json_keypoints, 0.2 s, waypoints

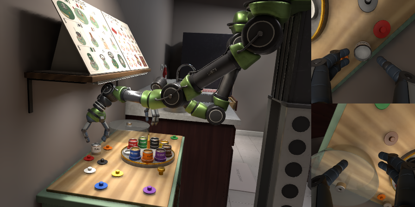R 531 -278 119, 0 -1 -100, -64 77 -1, 65, tips 0 -42 145, 12 40 146, -12 40 147. L 738 35 88, 0 0 -100, 80 60 0, 58, tips 0 38 145, 12 -37 147, -12 -37 146. Base. Camera 294 1088 477, 15 -97 -18, -99 -16 5
{"right": {"points": [530.2, -277.7, 239.4, 557.6, -311.0, 119.7, 503.6, -245.9, 119.1], "thumb": [0.0, -41.6, 145.1], "index": [11.5, 40.1, 146.5], "middle": [-11.5, 40.0, 146.8]}, "left": {"points": [738.6, 34.9, 208.3, 769.4, 58.2, 88.2, 707.3, 11.7, 88.3], "thumb": [0.0, 37.8, 145.3], "index": [11.5, -36.7, 146.8], "middle": [-11.5, -37.0, 146.4]}, "base": [0.0, 0.0, 0.000]}

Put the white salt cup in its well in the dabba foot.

{"right": {"points": [530.1, -278.2, 239.4, 557.4, -311.4, 119.7, 503.6, -246.6, 119.1], "thumb": [0.0, -41.0, 145.1], "index": [11.5, 41.0, 146.5], "middle": [-11.5, 40.3, 146.8]}, "left": {"points": [738.1, 36.5, 181.0, 766.1, 57.3, 61.1, 710.3, 16.5, 61.0], "thumb": [0.0, 32.9, 145.3], "index": [11.5, -31.8, 146.8], "middle": [-11.5, -32.1, 146.4]}, "base": [0.3, 0.0, 0.000]}
